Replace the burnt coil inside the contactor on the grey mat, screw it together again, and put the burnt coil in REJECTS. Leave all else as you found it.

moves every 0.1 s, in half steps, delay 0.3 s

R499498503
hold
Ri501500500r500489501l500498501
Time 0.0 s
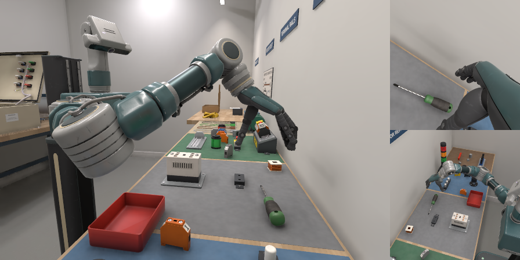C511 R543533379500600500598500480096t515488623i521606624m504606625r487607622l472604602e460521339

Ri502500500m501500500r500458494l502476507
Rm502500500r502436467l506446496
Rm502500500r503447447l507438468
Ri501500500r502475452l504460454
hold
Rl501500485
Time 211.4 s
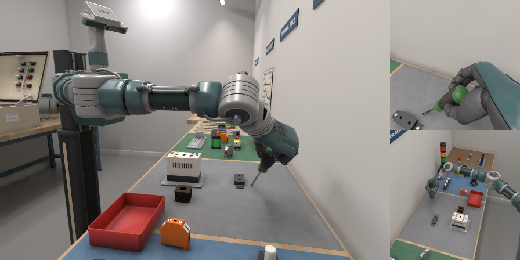C511 R549541381503577563600500495024t515526624i524565625m506567625r490541561l478540555e445505377

R464400558464502495500e456422485
R447412563464502495500r499501498l500501498e445422487
R434428568465500497500e444430490
R426444574464488495500e448446492
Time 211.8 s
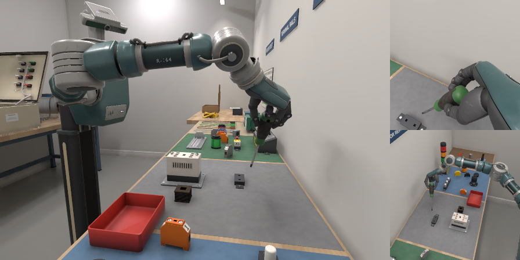C511 R545519389506589545600496494024t516526624i524565625m507567625r490542557l479541552e438489373

R424460578465472494500e457466493
R419474579466450491500e460488487
R416486574469432489500e461506482
R410492561476420488500e462524476
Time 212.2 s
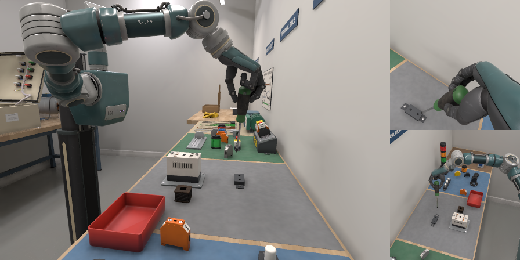C511 R532505402509597521600491500024t516526624i523565625m507567625r490542556l478542551e426475371

R407496546484416489500e463536475
R409498532494414495500e470542477
R413500524499412498500e485540484
R415500520503410500500e497534490
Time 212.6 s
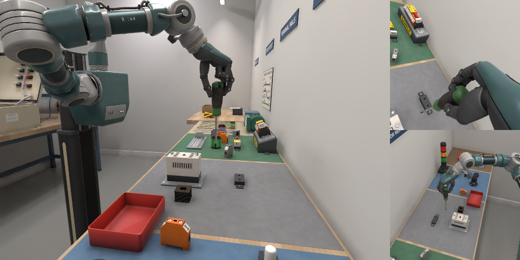C511 R515503415511599505587488548024t516526624i523565624m507567625r490542556l478542551e417474367

R416500519504412502500e502528493
R422502519504418502500e512520499
R432506516501428502500t501525492r500501500e513514500
R447512513501452502500
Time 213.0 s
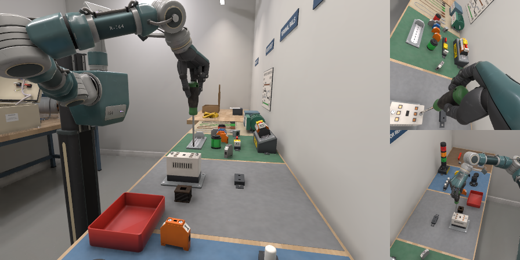C511 R497503420509599509544488589024t516526624i523565624m507567625r490542556l478542551e413481364

R464516509501478502500
R482512506
hold
R500500503
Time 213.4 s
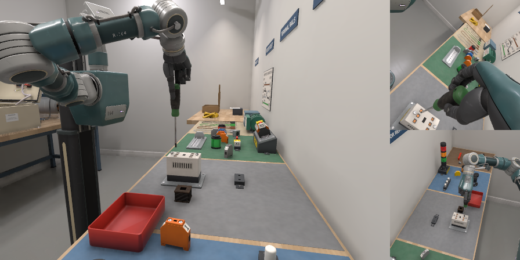C511 R484505422504599512504488599024t516526624i523565624m507567625r490543556l478542551e414484363

hold
hold
hold
hold
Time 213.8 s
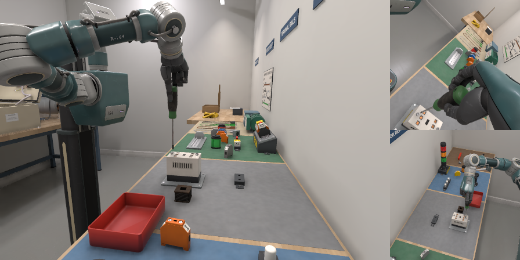C511 R483507423504599512503488599024t516526624i523565624m507567625r490543556l478542551e413486363

hold
R500500503
hold
Rt500525492
R498498501
R498500501
R498506504497500500500
R496512505496500501500
R496514505
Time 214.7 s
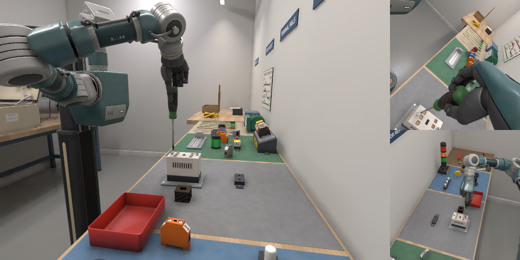C511 R483507422503599512503488599024t515526624i523564624m507567625r490543556l478542551e413486363

R498510504
R500508503
R500506503
R500504503
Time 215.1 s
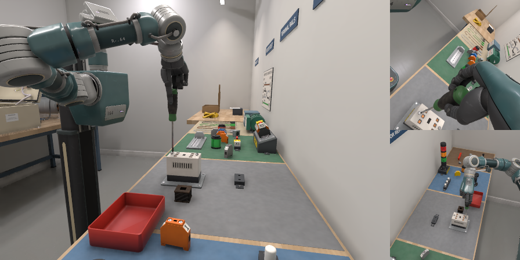C511 R482509423503599511503489599024t514526624i523564624m507567625r490543556l478542551e413486363

hold
hold
R498490501
R498478501
R498478504
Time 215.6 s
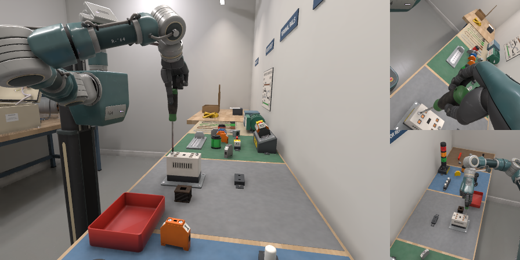C511 R483509423503599511503489599024t514526624i523564624m507567625r490543556l478542551e413486363

hold
hold
hold
hold
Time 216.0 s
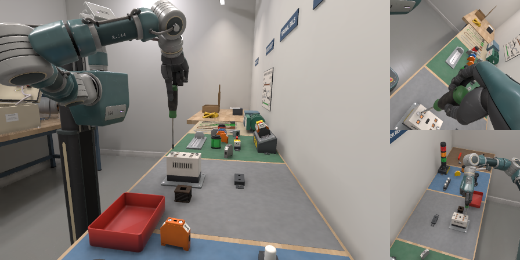C511 R483506423503599511503489599024t514526624i523564624m507567625r490543556l478542551e414485363

R500506503500500503500
R500512503
R500516503
R498514504
R498508504
R498504504
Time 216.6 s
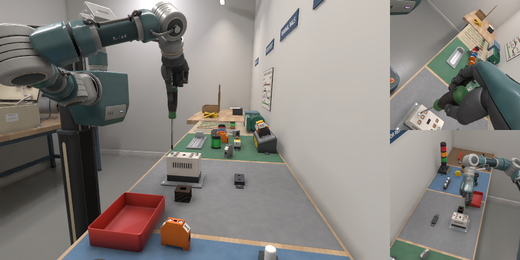C511 R483507423502599511503489599024t514526624i523564624m507567625r490543556l478542551e414486363

R498504504t502524492m499485494
hold
R500504503
hold
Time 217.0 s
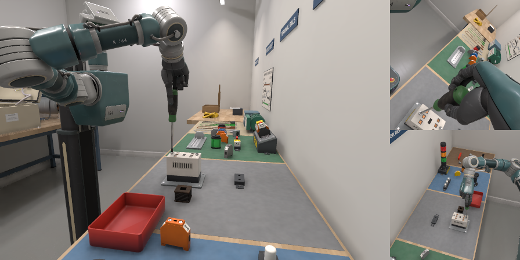C511 R483509423502599511503489599024t514526624i523564624m507567625r490543556l478542551e414487363

hold
hold
R496504501498548501500
R496506501498592501500
R491504502500610500500e401504482
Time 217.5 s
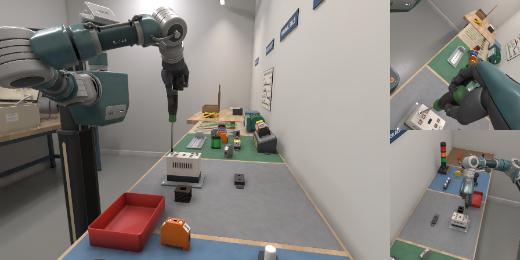C511 R483509423502599511503489599024t514526624i523564624m506567625r490543556l478542551e414487363

R495506504500608497500e421498492
R499506506499602498500
R499504506500598500500
R499504506500596500500
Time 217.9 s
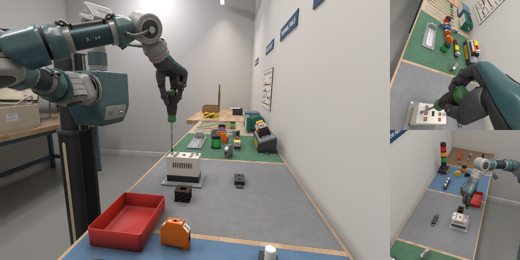C511 R482509422507599508558490581024t515526624i523564624m506567625r490543556l478542551e401487360

R498506504499598498500e514464509
R499506506497600500500
R499504506498604501500
R502504506500610500500e589416545
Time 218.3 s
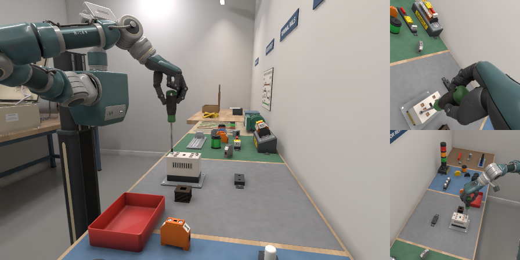C511 R482509423511599502596489526024t515526624i523564624m506567625r490543556l478542551e395484360

R501504504499616498500
R501504504497618500500e600400585
R501504504497618502500e579382608
R500504503497620502500e554372630
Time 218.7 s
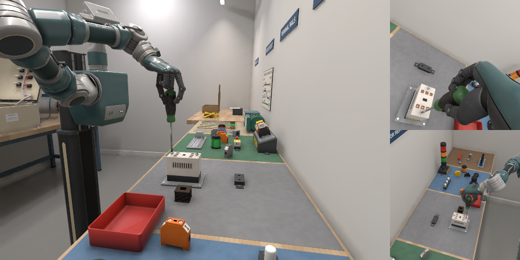C511 R482510423509599495588490454024t515526624i523564624m506567625r490543556l478542551e408471366

R498504501497620502500e548398629
R499502498497620500500e547434615
R500494500497588500500
R500484500
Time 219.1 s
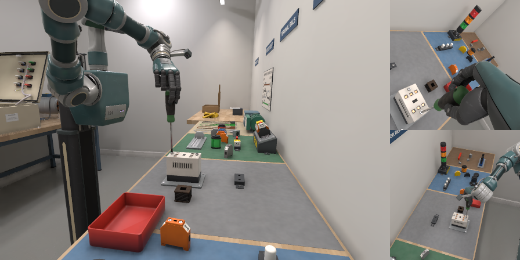C511 R483510423501599490525490404024t515526624i523564624m506567625r490543556l478542551e424448387

R496482501500478500500e478494491
R494486502502424499500e449498459
R492494503500392500500
R495498504500382500500
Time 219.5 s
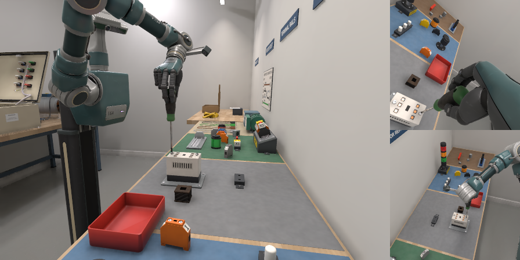C511 R483508423496599490478489403024t515526624i523564624m506567625r490543556l478542551e431439403

R500500503500382500500
R500500503500382500500
R497500502500384500500
R496500501502386499500
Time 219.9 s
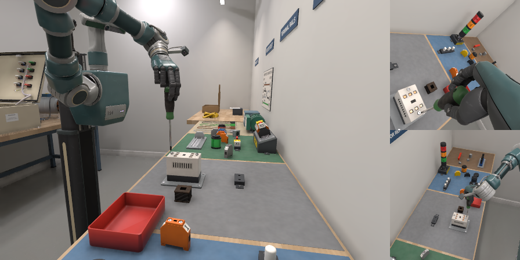C511 R482507423504599490551490414024t515526624i523564624m506567625r490543556l478542551e418442390

R498498501502392499500e418610432
R498498501503400500500
R500498503501404502500
R501500502503406500500
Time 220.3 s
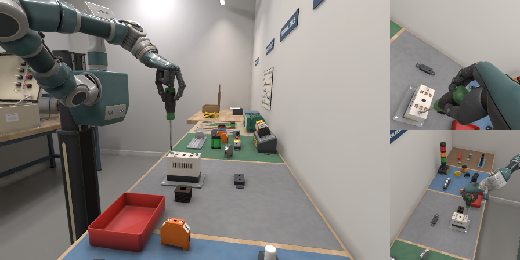C511 R482507423510599496597489478024t515526624i523564624m506567625r490543556l478542551e400461369

R503500500503408500500e501556482
R502498499503406500500e529556485
R500498500500400500500e556552490
R500500500500392500500
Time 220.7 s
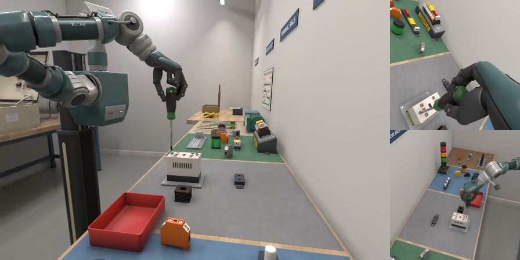C511 R482507423510599503589490544024t515526624i523564624m506567625r490543556l478542551e392477362

R500500503503386500500
R501498504503400500500
R501498504502442499500
R498498504500480500500
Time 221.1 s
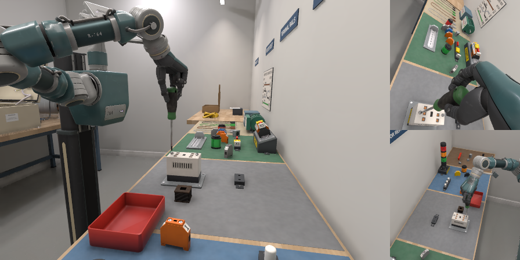C511 R482507422505599509538490592024t515526624i523564624m506567625r490543556l478542551e402486361

hold
hold
R500506503497502502500
R500510503494500502500
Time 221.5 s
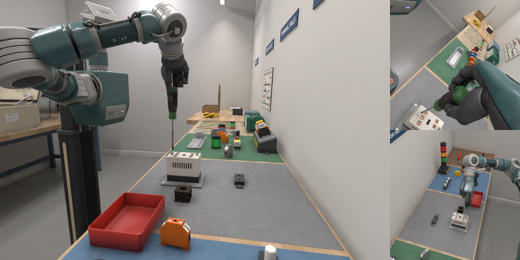C511 R482507423502599512503488599024t515526624i523564624m506567625r490543556l478542551e414487363

R498514504
R498514504498508501500
R497512502498548501500e450502488
R496508501497588500500e417498483
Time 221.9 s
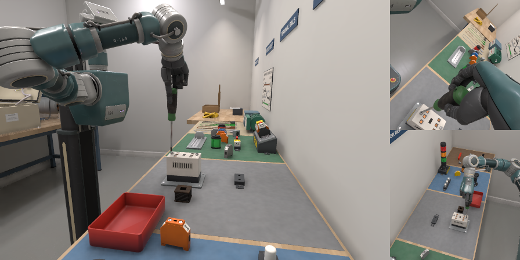C511 R482508423501600509503491600024t515526624i523564624m506567625r490543556l478542551e414487363

R494508502499608498500e408502485
R497508502500608500500e424504490
R498508504500604500500e448496497
R499508506500600500500e468486501
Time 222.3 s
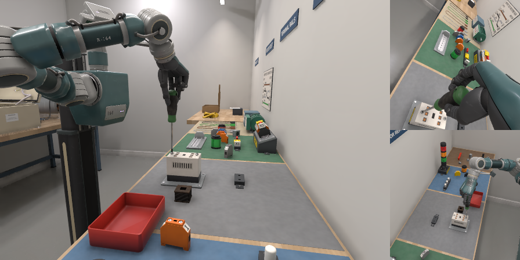C511 R482510423504600507542492590024t515526624i523564624m506567625r490543556l478542551e406487361

R499506506500598500500
R498508504498600501500
R498508504498600501500
R499506506498604501500e566432530
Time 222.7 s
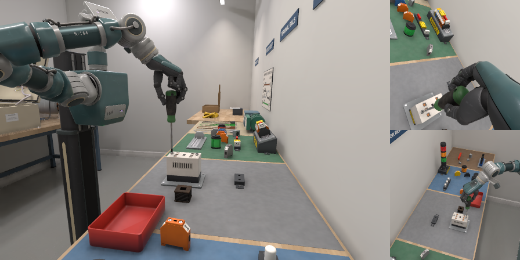C511 R482510423509600504591491540024t515526624i523564624m506567625r490543556l478542551e395485360

R501506504498610501500
R501506504497616500500e601410564
R501506504498618501500e599400583
R501506504497618502500e577380608
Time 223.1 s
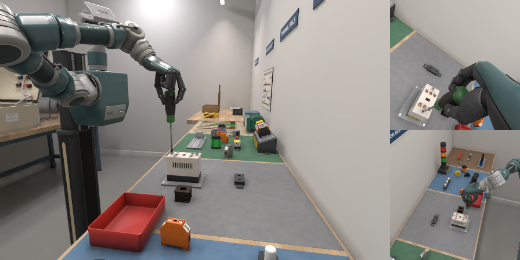C511 R482510423508600498595491470024t515526624i523564624m506567625r490543556l478542551e403475364

R500506503497620502500e554374630
R497506500497622502500e549404624
R497504500498618501500e547436608
R500496500498582501500
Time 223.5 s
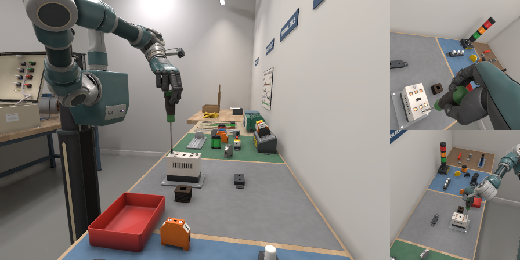C511 R483510423503600493543492410024t515526624i523564624m506566625r490543556l478542551e421454380

R498486501
R496484501500472500500e477494490
R494486502500418500500e446502456
R492494503500390500500e434524422
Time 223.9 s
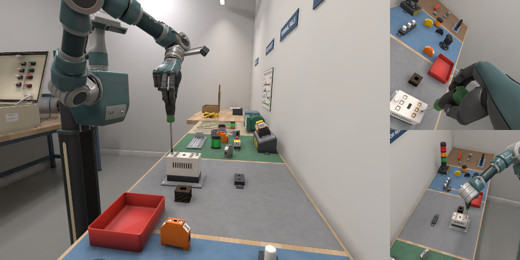C511 R483510423497600492478491403024t515526624i523564624m506567625r490543556l478542551e430439401

R497498502500384500500
R500500503502382499500
R500500503502382499500i499489497m500486495
R497498502502384499500e406602403
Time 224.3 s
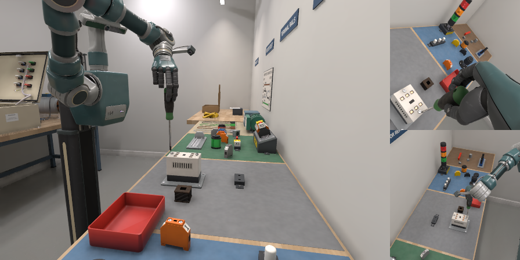C511 R482508423502600492533491406024t515526624i523564624m506567625r490543556l478542551e421440393

R497498502500386500500
R497500502500392500500
R498500501502400499500e442590456
R501500502503406500500
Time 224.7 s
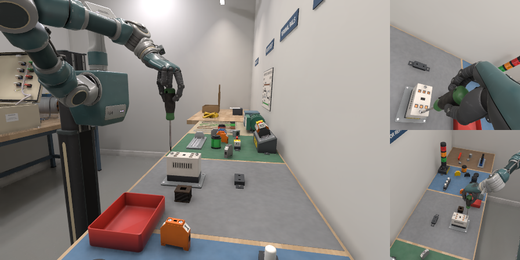C511 R482507423508600496592492461024t515526624i524564625m507567625r490543556l478542551e404457373

R501498502503406500500
R501498502503406500500e512560483
R500498500503400500500e540560487
R500500500501392502500e562550493
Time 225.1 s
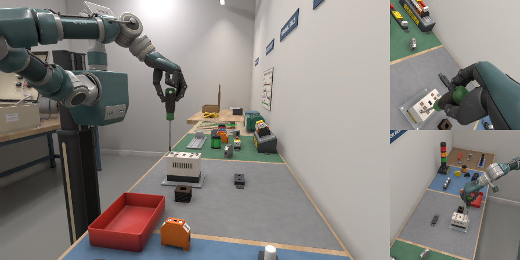C511 R482508423508600502595492530024t515526624i524564625m507567625r490543556l478542551e393474363

R501500502500386500500
R501498504502384499500
R501498504503410500500
R500498503501454502500
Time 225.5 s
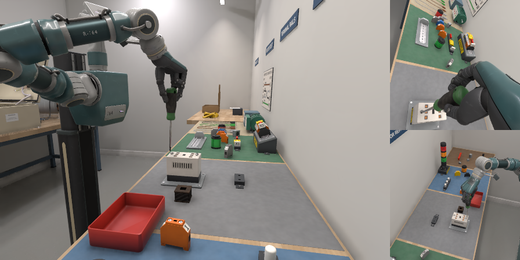C511 R482508422505600507551492586024t515526624i524564625m507567625r490543556l478542551e400485361

R497498502
hold
hold
R501502504
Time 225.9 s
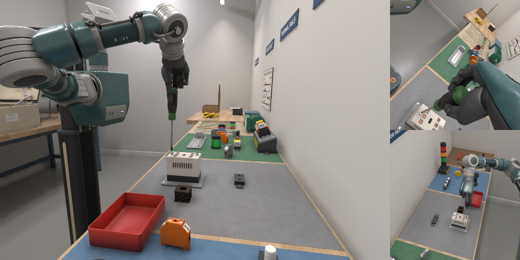C511 R482508423501600509503491600024t515526624i524564625m507567625r490543556l478542551e414486363

R501506504500500497500
R498512504
R497514502502502499500
R497512502500530500500
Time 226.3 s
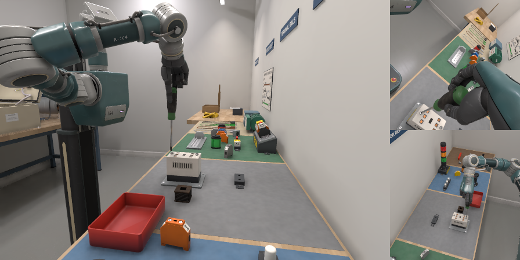C511 R482508423501600509503491600024t515526624i524564625m507567625r490543556l478542551e415486363

R497510502498574501500e429504483
R495510504498602501500e409500483
R495508504500608500500e414494490
R498508504499604498500e435490497
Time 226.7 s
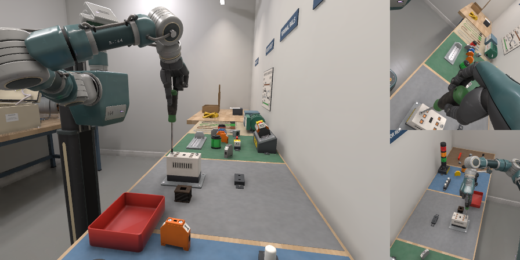C511 R482510423503600509517490598024t515526624i524564625m507567625r490543556l478542551e412488362

R501508504500600500500
R499508506500598500500t503524492
R499508506498598501500
R499508506498598501500
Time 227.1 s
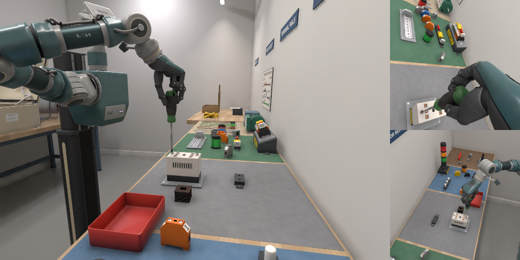C511 R482510423509600505579490561024t515526624i524563624m507567625r490543556l478542551e396486360

R501508504498602501500e555436523
R500506503498608501500e576418540
R499506506497612500500e590402559
R501506504497616500500e599402578
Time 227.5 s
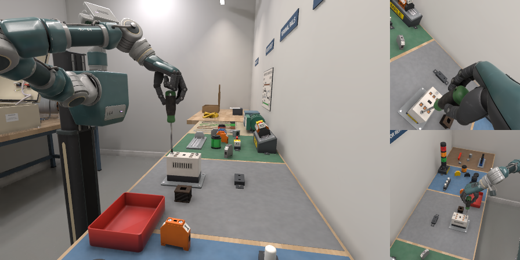C511 R482510423510600499600490498024t515526624i524564624m507567625r490543556l478542551e398480362

R501506504498618501500e589394598
R500506503497620502500e568382622
R498506501497620502500e557400625
R497506500497620502500e553428616
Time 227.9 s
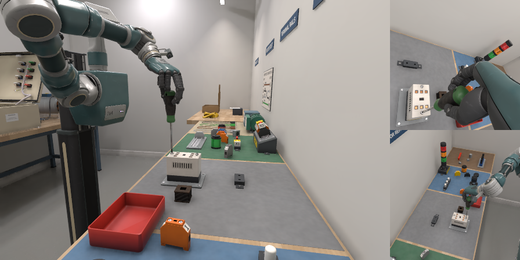C511 R483510423506600493568491428024t515526624i524564624m507566625r490543556l478542551e415461373

R500502500498604501500e544460585
R498490501500560500500
R497484502500504500500
R494484502500444500500
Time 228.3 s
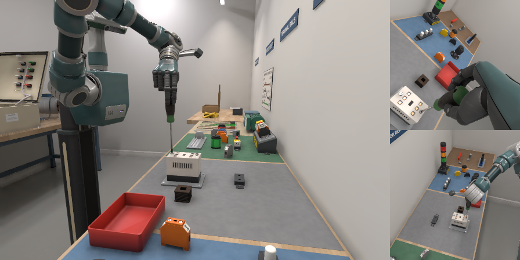C511 R482510423498600491493490401024t515526624i524563624m507566625r490543556l478542551e428441397

R494492502500402500500e441508442
R495496504500384500500e429532413
R497498502500382500500
R498500501502384499500
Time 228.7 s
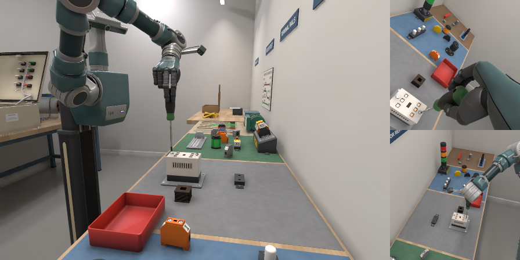C511 R482508423498600491503491400024t516526624i524564625m507566625r490543556l478542551e427439400

R498500501502384499500e407594397
R497500502500386500500
R497500502500388500500
R498500501502396499500e430602445
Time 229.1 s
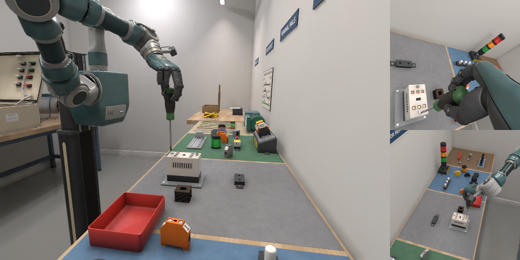C511 R482508423506600493576491435024t516526624i524564625m507566625r490543556l478542551e411449380

R500500500503402500500
R500498503503406500500
R501498502503406500500
R501498502502404499500e521558484
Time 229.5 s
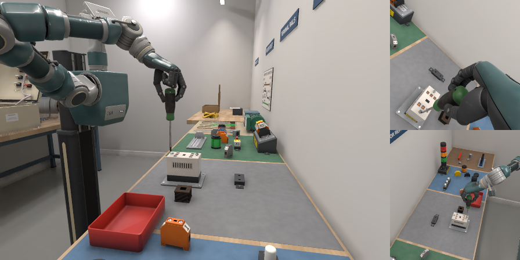C511 R482508423510600499599491506024t516526624i524564625m507566625r490543556l478542551e395469365

R501498502502400499500e549560488
R500502500501394502500t502524493i497489496
R501500502501388502500
R501498504503390500500
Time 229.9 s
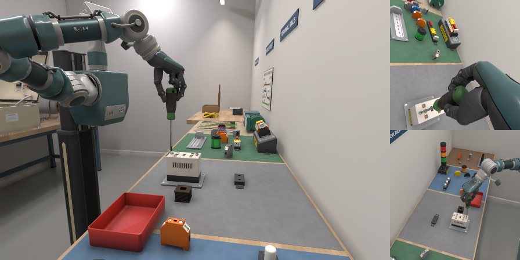C511 R482507423508600505574490567024t516526624i524564625m507566625r490543556l478542551e394481361

R501498504502428499500
R498498504500470500500
hold
Rt501526492m499488495
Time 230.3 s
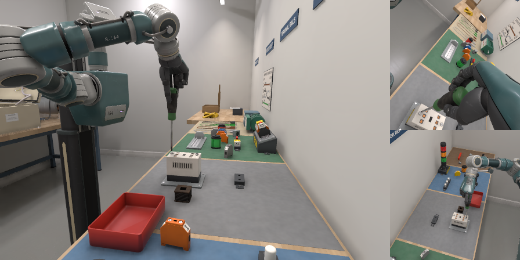C511 R482508423502599510509490599024t516525625i523563624m507566625r490543556l478542551e410486362

hold
R501504502497500500500
R498508501494500499500
R497512502
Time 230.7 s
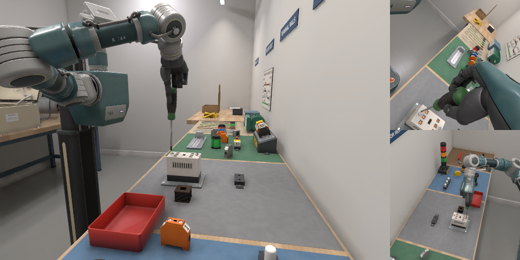C511 R482508423502599510503490599024t516525625i522563624m506566625r490543556l478542551e414486363

R497514502500508500500
R497512502500546500500
R498512501498588501500e418504482
R497512502498608501500e411498485
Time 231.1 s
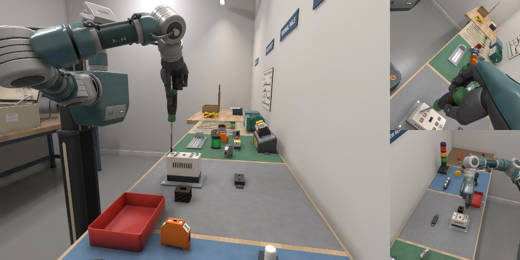C511 R482509423502600508504492600024t515525625i522563624m506566625r490543556l478542551e414486363

R498512504500606500500
R499512506500602500500
R499512506500602500500
R498512504498600501500
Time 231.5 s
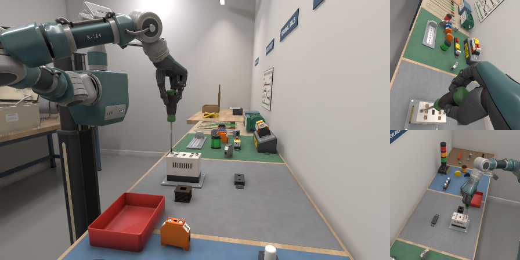C511 R482509422506600505558492581024t515525624i522563624m506566625r490543556l478542551e402486361

R498512504498600501500e517464509
R501512504498600501500t501525492i499490497e541448517
R501512504498606501500e566432530
R501512504498614501500e591420547
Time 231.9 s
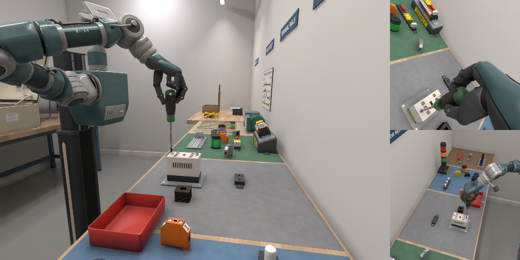C511 R482509423508600500597492524024t515525624i522563624m506566625r490543556l478542551e396483361

R501512504498620501500e603416563
R501512504498620501500e596404583
R500512503497618502500e572384608
R498512501497620502500e551378627
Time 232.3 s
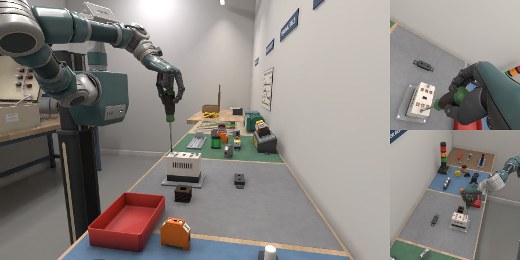C511 R482509423506600495587492450024t514525624i523563624m506566625r490543556l478542551e409469367

R499510498497622502500e550410618
R500508500498616501500e547442602
R500500500498578501500e530470565
R498490501498528501500
